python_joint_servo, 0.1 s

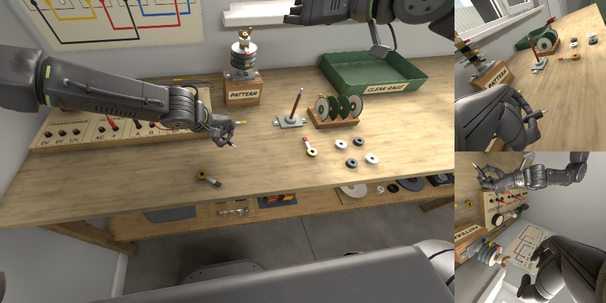R joints 129 73 -110 115 101 -30 -69, 560 -234 324, 91 -2 -41, 2 100 0, 14, tips 14 21 91, 14 58 91, 5 37 62, -8 34 56, -18 33 50. L joints 110 20 -124 108 71 -25 66, 466 -62 54, -17 -19 -97, -74 67 0, 2, tips 15 -28 90, 15 -48 92, 5 -37 53, -8 -35 47, -18 -35 43. Torso joints 621. Base. Camera 126 -12 482, 58 -9 -81, -15 -99 0
right.servo_j([2.243, 1.266, -1.918, 1.999, 1.767, -0.527, -1.202])
right.gripper.move(0.014)
right.move_thumb(0.014, 0.021, 0.091)
right.move_index(0.014, 0.058, 0.091)
right.move_middle(0.005, 0.037, 0.062)
right.move_ring(-0.008, 0.034, 0.056)
right.move_little(-0.018, 0.033, 0.050)
left.servo_j([1.912, 0.343, -2.160, 1.883, 1.247, -0.430, 1.153])
left.gripper.move(0.002)
left.move_thumb(0.015, -0.028, 0.090)
left.move_index(0.015, -0.048, 0.092)
left.move_middle(0.005, -0.037, 0.053)
left.move_ring(-0.008, -0.035, 0.047)
left.move_little(-0.018, -0.035, 0.043)
torso.move(0.621)
base.move(0.000, 0.000, 0.000)

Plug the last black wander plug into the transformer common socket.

right.servo_j([2.244, 1.268, -1.918, 2.001, 1.765, -0.527, -1.201])
right.move_thumb(0.015, 0.020, 0.090)
right.move_ring(-0.008, 0.034, 0.055)
right.move_little(-0.018, 0.033, 0.049)
left.servo_j([2.022, 0.366, -2.133, 1.901, 1.470, -0.456, 1.005])
left.gripper.move(0.000)
left.move_thumb(0.017, -0.047, 0.079)
left.move_index(0.020, -0.029, 0.077)
left.move_little(-0.018, -0.034, 0.044)
